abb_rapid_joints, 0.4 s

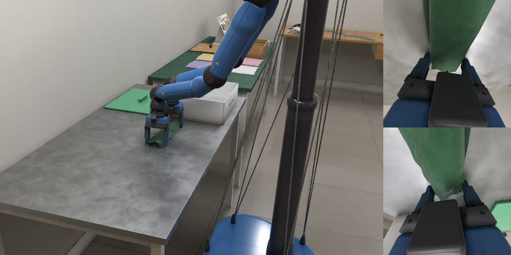R joints -17 19 52 -9 -75 -70, 493 -120 815, -2 -16 -99, 100 -1 -2, 69. L joints -17 19 52 -8 -75 -71, 492 124 815, -3 16 -99, -100 -1 3, 77. Torso joints 842. Base. Camera -154 1728 1612, 26 -88 -38, -95 -30 4
T_ROB_R: MoveAbsJ [-17.3,18.9,51.8,-8.5,-74.9,-69.9], vmax, fine, tool0;
T_ROB_R: g_MoveTo 69.5;
T_ROB_L: MoveAbsJ [-16.8,18.5,52.4,-8.4,-75.4,-70.6], vmax, fine, tool0;
T_ROB_L: g_MoveTo 76.6;
Set_torso [841.6];
Set_base [0.0,0.0,0.0];

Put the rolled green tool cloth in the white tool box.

T_ROB_R: MoveAbsJ [-17.2,19.5,50.6,-8.4,-74.9,-70.1], vmax, fine, tool0;
T_ROB_R: g_MoveTo 69.6;
T_ROB_L: MoveAbsJ [-16.6,19.3,50.7,-8.4,-74.9,-70.6], vmax, fine, tool0;
T_ROB_L: g_MoveTo 69.5;
Set_base [0.3,0.2,0.0];
